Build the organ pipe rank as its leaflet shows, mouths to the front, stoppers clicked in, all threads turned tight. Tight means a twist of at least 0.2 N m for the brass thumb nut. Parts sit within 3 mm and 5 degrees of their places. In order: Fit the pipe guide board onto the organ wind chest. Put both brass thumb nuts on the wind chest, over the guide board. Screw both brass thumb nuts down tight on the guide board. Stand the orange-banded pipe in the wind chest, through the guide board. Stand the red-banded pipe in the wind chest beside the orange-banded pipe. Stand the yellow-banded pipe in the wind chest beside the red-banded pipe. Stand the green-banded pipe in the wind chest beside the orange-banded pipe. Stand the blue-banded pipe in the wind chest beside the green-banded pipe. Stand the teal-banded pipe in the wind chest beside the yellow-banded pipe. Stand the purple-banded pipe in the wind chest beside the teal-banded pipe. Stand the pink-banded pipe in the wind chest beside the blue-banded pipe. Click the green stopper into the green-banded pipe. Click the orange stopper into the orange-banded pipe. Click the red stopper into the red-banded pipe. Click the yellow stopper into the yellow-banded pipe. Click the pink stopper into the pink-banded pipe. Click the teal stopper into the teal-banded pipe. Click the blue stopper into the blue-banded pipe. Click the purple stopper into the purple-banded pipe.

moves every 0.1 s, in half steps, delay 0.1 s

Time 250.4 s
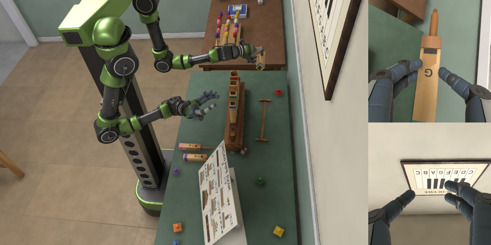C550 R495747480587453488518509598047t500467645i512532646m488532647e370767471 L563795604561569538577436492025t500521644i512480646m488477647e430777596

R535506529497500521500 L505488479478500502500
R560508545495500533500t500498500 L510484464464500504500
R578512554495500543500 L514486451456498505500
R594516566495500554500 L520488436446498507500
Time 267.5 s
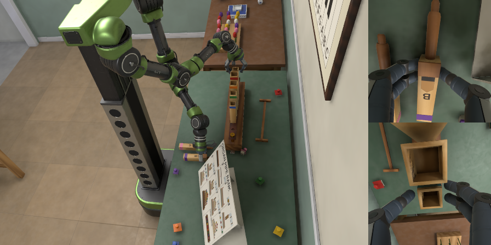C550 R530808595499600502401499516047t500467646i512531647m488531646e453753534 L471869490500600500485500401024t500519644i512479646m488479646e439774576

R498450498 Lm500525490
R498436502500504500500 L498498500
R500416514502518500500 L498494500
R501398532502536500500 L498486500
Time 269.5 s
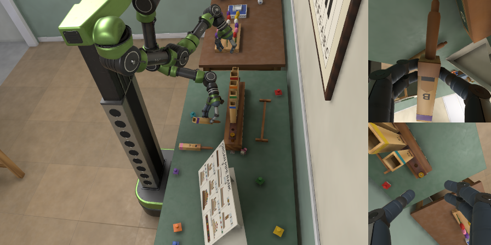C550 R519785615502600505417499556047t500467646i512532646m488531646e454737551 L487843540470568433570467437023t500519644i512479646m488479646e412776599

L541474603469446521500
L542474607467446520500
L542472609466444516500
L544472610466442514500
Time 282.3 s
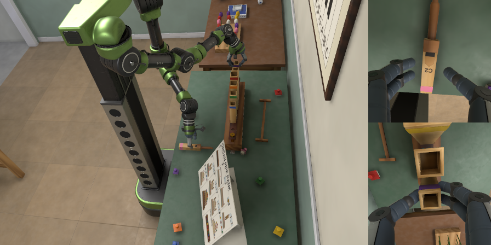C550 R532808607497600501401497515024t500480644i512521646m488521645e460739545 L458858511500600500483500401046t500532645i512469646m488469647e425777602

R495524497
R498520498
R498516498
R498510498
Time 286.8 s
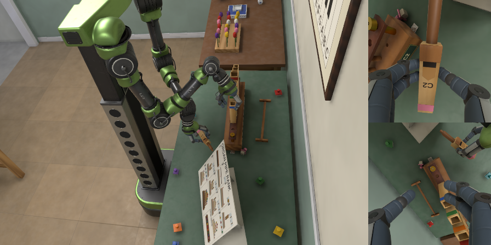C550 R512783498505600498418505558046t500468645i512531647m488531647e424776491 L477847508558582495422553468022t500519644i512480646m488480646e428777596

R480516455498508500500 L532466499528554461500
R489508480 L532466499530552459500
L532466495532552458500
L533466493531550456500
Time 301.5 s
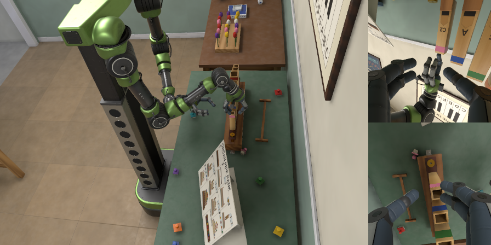C550 R522804507495600501404494526032t500475645i512524646m488523647e429775492 L488814531576495435565500576043t500531645i512471646m488471646e424772626

R546580385494536501500t500508498i500494499m500493498
R543592390494536499500t500502500i500497500m500499500
R541598390496536499500t500508498i500493498m500494499
R541600390495534497500t500498501i500501500m500502501
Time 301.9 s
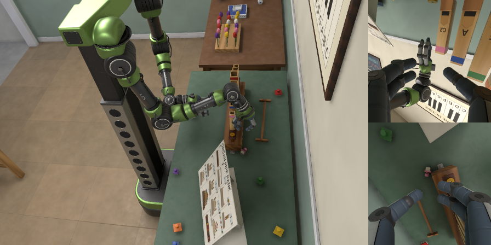C550 R530818488493600500411494546023t500480645i512520646m488519646e433774489 L488814531576495435565500576043t500531645i512471646m488471646e424772626

R541600390495534497500t500498501i500501501
R539600390495532495500i500502501
R539600390497532494500
R535598391497532492500
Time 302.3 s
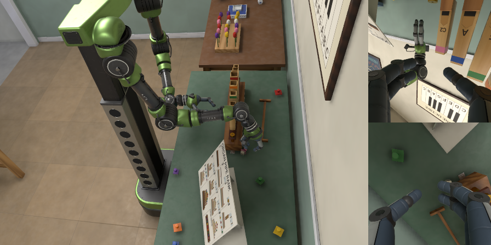C550 R537835469494600500422496562026t500478645i512521647m488521646e440772486 L488814531576495435565500576043t500531645i512471646m488471646e424772626

R531592396497530492500
R527584402499528492500
R521570418499522492500
R516554435499518492500
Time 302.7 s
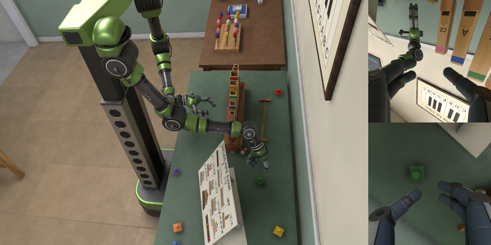C550 R542848454497600500432498574026t500478645i512521647m488521646e448769482 L488814531576495435565500576043t500531645i512471646m488471646e424772626

R508532462499510494500
R503514483
hold
hold
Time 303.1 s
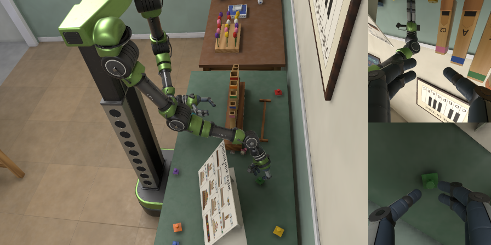C550 R544854447500600500437500577026t500478645i512521647m488521646e454766478 L488814531576495435565500576043t500531645i512471646m488471646e424772626

hold
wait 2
R498518500
R498534500500498500500
R498544500
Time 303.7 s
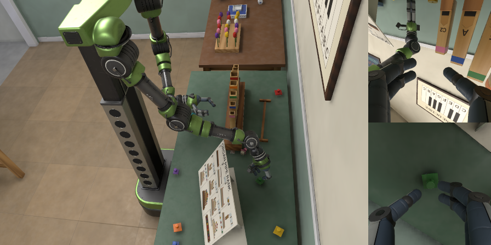C550 R543856447500600500437500577026t500478645i512521647m488521646e455765478 L488814531576495435565500576043t500531645i512471646m488471646e424772626

R498542500
R500534500500498500500
R498528500t500504500i500496500m500496500
R500518500t500505500i500495500m500495500
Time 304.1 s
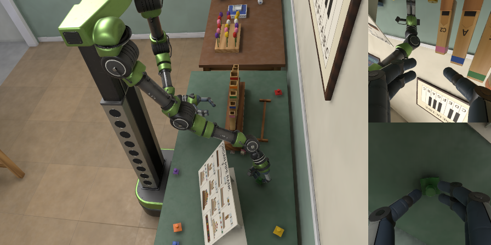C550 R544863447500600500436500577026t500478645i512521647m488521646e461762477 L488814531576495435565500576043t500531645i512471646m488471646e424772626

R498514500t500505500i500495500
R498506500t500505500i500495500m500495500
Rt500504500i500495500m500495500
Rt500501500i500499500m500499500
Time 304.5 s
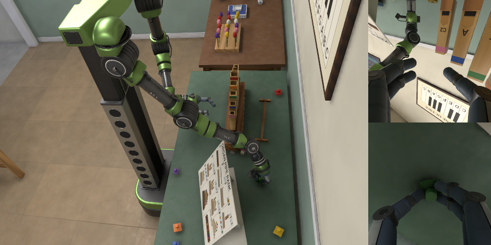C550 R544865447500600500436500576016t500484645i512516647m488516646e463760476 L488814531576495435565500576043t500531645i512471646m488471646e424772626

Rt500505498i500496499m500496499
Rt500509496i500494497m500494497
Rt500511496i500492497m500492497
R498492500
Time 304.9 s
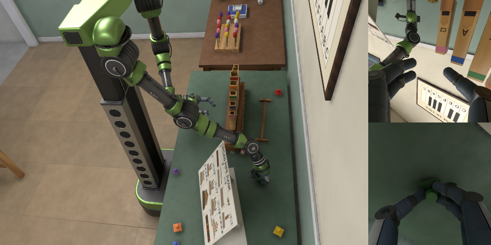C550 R544865447500600500436500576009t500487645i512513646m488514646e463760476 L488814531576495435565500576043t500531645i512471646m488471646e424772626

R498486500t500508497
R498474500
R497462507500498500500
R496442537498494502500
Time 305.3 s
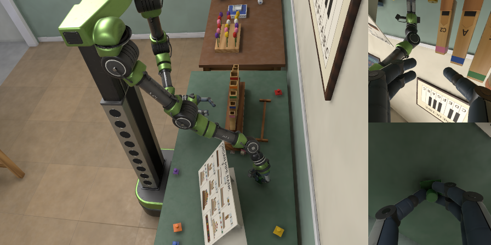C550 R544863447500600500436500576008t500488644i512512646m488513646e459763477 L488814531576495435565500576043t500531645i512471646m488471646e424772626

R492424574497488507500
R488410601497482509500
R486404612497480509500
R484404612499478506500
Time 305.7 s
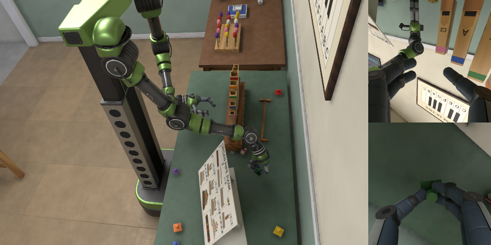C550 R543853456497600498431500573008t500488644i512512646m488513646e452767482 L488814531576495435565500576043t500531645i512471646m488471646e424772626

R482402610499478506500
R479402609501478504500
R479400607501478504500
R477402607503476504500
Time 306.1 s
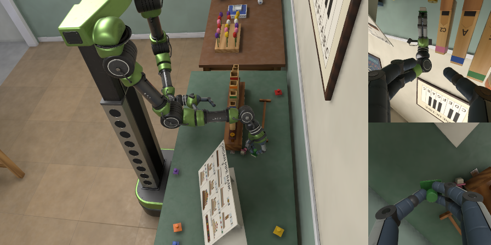C550 R540836475495600496423498564008t500488644i512512646m488513646e444771488 L488814531576495435565500576043t500531645i512471646m488471646e424772626

R475402607503476504500
R473400608502476502500
R473400606502476502500
R471400604504476499500
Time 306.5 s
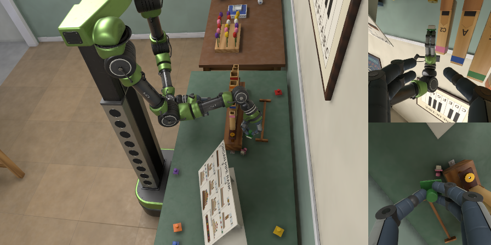C550 R536820493494600496415497552008t500488644i512512646m488513646e440772492 L488814531576495435565500576043t500531645i512471646m488471646e424772626

R471400604504476499500
R468400603504476499500
R467400605504476499500
R463408607504476499500
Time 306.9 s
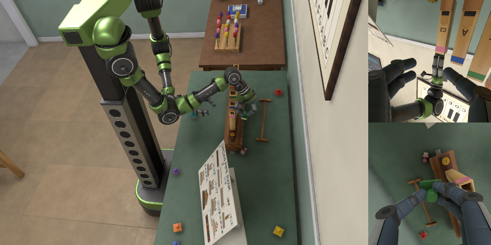C550 R531801513496600497408497538008t500488644i512512646m488513646e439772497 L488814531576495435565500576043t500531645i512471646m488471646e424772626

R462416612506476499500
R464440611506476497500
R465464607504476497500
R471490592504480497500
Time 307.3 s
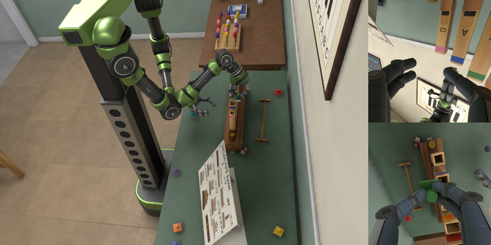C550 R526789529497600499404497526008t500488644i512512646m488513646e440771502 L488814531576495435565500576043t500531645i512471646m488471646e424772626

R476504575502486498500
R483508545502492498500
hold
R495502505
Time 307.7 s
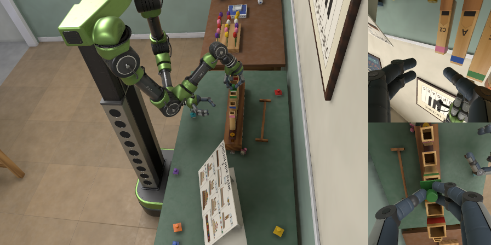C550 R522788543499600499401499517008t500488644i512512646m488513646e439771506 L488814531576495435565500576043t500531645i512471646m488471646e424772626

hold
hold
R498510498502502502500
R499520496505502503500
